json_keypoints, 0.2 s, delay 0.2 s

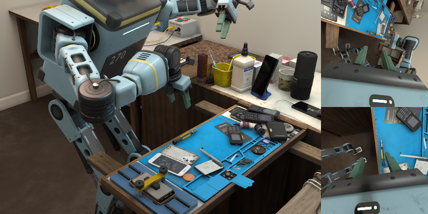R 387 -63 907, 6 37 -93, 98 -18 -1, 60. L 412 225 1089, 9 -72 -69, -14 -70 70, 41. Base. Camera 945 -1145 1535, -45 76 -47, 86 51 0
{"right": {"points": [380.0, -107.5, 1018.1, 348.0, -56.3, 907.0, 426.3, -70.3, 906.5]}, "left": {"points": [401.2, 311.0, 1171.7, 407.9, 203.9, 1110.1, 416.2, 246.1, 1067.4]}, "base": [0.0, 0.0, 0.000]}

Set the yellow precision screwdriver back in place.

{"done": true}
